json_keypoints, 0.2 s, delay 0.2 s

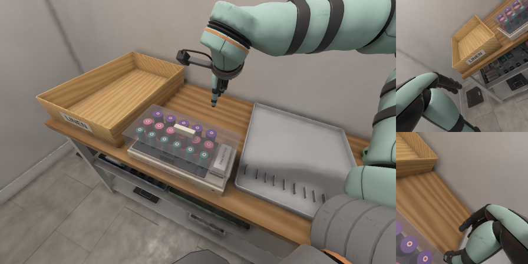R 468 -269 1050, 0 2 -100, 67 -74 -2, 26, tips 13 13 104, 13 65 105, 6 37 62. L 439 431 1094, 0 0 -100, -87 50 0, 81, tips 13 10 103, 18 -89 104, 3 -90 105. Base. Head -27 37. Camera 177 -39 1298, 57 -36 -73, -44 -89 9
{"right": {"points": [468.5, -271.8, 1170.4, 452.7, -252.5, 1050.9, 483.3, -286.3, 1050.0], "thumb": [12.7, 12.9, 104.3], "index": [12.6, 65.3, 105.5], "middle": [5.7, 36.8, 62.1]}, "left": {"points": [439.1, 431.0, 1214.0, 395.7, 455.9, 1093.9, 482.9, 405.9, 1094.0], "thumb": [12.7, 10.4, 103.3], "index": [17.8, -89.0, 104.3], "middle": [3.4, -89.5, 105.2]}, "base": [0.0, 0.0, 0.000], "head": [-0.472, 0.642]}

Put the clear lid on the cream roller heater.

{"right": {"points": [424.7, -304.2, 1170.1, 408.8, -285.7, 1050.5, 439.0, -319.4, 1049.8], "thumb": [12.3, 12.3, 104.2], "index": [13.1, 65.2, 105.4], "middle": [5.7, 36.8, 62.2]}, "left": {"points": [438.1, 431.2, 1214.3, 394.6, 456.1, 1094.2, 481.9, 406.1, 1094.5]}}
